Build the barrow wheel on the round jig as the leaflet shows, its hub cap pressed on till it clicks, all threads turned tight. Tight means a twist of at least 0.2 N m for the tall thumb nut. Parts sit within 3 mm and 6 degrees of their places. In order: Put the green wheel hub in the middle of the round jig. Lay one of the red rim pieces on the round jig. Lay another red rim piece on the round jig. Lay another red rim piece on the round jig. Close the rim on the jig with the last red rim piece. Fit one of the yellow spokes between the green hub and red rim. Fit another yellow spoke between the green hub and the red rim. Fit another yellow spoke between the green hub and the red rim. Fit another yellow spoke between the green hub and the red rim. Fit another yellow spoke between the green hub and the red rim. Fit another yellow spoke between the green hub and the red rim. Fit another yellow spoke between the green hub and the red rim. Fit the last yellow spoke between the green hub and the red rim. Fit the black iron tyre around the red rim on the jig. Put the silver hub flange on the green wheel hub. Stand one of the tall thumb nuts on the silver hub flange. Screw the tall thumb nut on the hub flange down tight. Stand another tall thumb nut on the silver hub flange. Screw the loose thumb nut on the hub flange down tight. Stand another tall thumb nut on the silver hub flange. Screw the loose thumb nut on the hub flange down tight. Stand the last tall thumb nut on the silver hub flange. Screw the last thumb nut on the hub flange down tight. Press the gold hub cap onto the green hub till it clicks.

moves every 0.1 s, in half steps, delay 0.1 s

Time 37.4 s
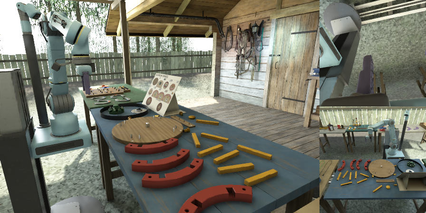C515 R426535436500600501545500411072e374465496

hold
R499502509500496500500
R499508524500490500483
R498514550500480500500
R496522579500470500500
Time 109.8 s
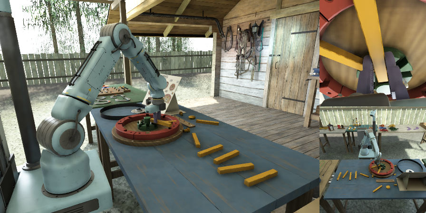C515 R494590497500600500434500425017e458486447

R500512500
R498512501
R500510500e510506498
R500510500
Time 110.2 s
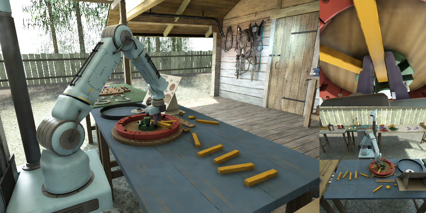C515 R494593497499600500434499425017e459487448

R500510500
R498512501
R500512500
R502510499
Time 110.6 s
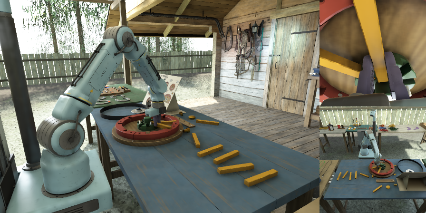C515 R494595497499600500434499425017e460488448

R500510500
R500510500
R500508500
R500506500
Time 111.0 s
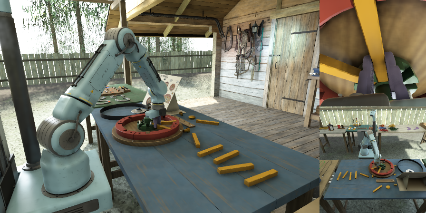C515 R494597497499600500434499425017e461489449

hold
hold
R500500500
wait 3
R500500500500500500510
hold
hold
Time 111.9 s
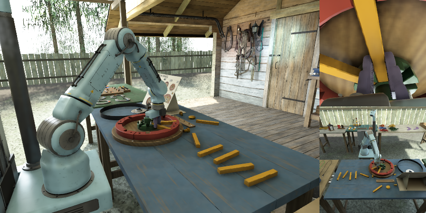C515 R494597497499600500434499425023e461489449

hold
R501494502
R503482503
R506464498500498500500
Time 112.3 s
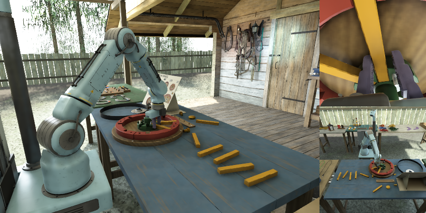C515 R494596497499600500434499425027e460488449

R511442485500496500500
R522438463501490502506
R539460435500482500500
R554488413500474500500
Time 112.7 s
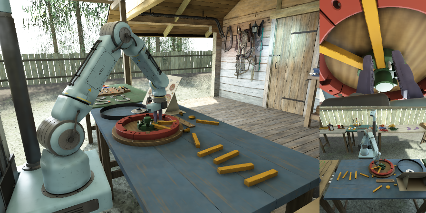C515 R497586493498600500437499422030e459483443

R560500401500472500500
R565502396500470500500
R562504399500470500500
R565506396500470500500
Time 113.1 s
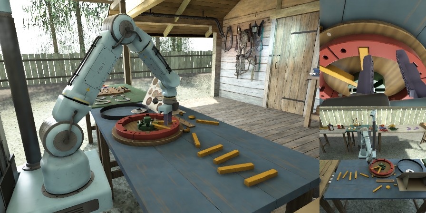C515 R512584470498600500458500409033e466480427

R565504397499470498500
R562504399499470498500
R563504396500470500500e536508437
R565504396500470500500e537512436
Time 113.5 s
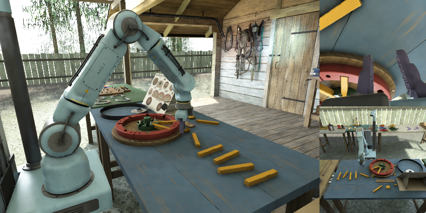C515 R524585450499600500477500403033e472481418

R565504396499470498500e534514439
R560504401499470498500
R563504398500470500500
R559506404500472500500
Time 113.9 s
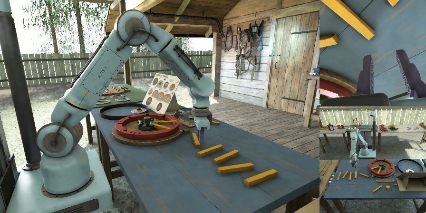C515 R540586425499600501502501400033e481485401

R552514413500476500500
R541518435499482498500
R523520465499490498500
R508516486500496500500
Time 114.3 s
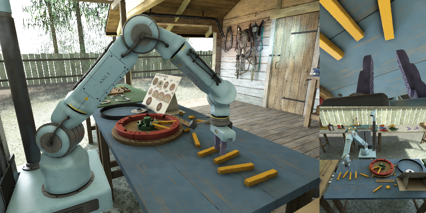C515 R550589409499600501518501402033e486489394

R503508497500498500500
hold
hold
R507508502
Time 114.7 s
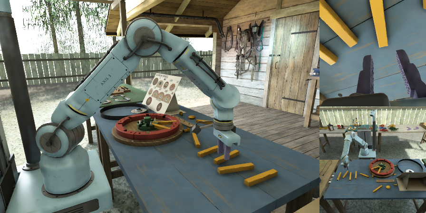C515 R552591407499600501520501402033e488491393

R515520501
R528534500500502500500
R534542500
R528544500
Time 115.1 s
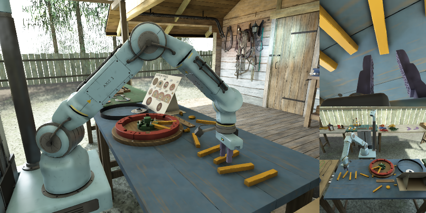C515 R555595408499600501520501402033e492494393

R516540498
R507532497
R503524497499500498467
R499512498
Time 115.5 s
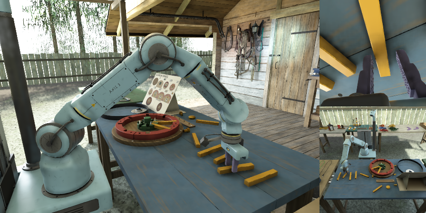C515 R559604407499600501519501402033e497501393

hold
hold
hold
hold
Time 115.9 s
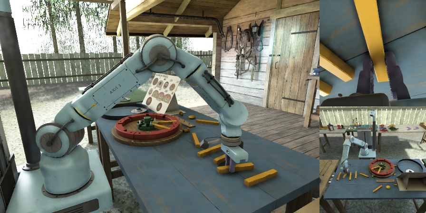C515 R559605407500600500519500402017e498502393

R500498500
R500484500
R497468503500498500500
R482454515500490500500
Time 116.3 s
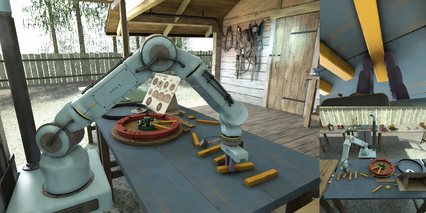C515 R559603407500600500520500402017e496500393

R464452533501482502500
R443460552500470500500
R425474568500462500500
R418482575500458500500
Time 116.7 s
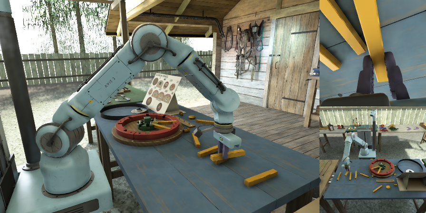C515 R549594416500600501537500407017e487490397

R416484576500456500500e459464520
R416484576500456500500e460468520
R418484575501458502500
R415484578500456500500
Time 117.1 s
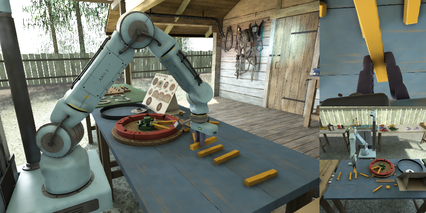C515 R530590432500600501565500424017e478482402

R416486576500456500500
R416484576500456500500
R416484576500456500500
R418484575500458500500
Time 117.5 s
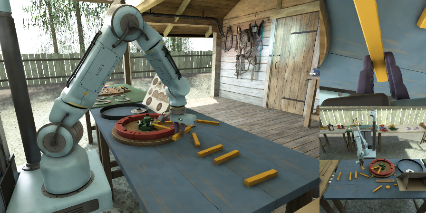C515 R514587447500600500585500447017e472478407

R416484578499458503500
R415486578499456503500
R416486576500456500500
R424490568500460500500
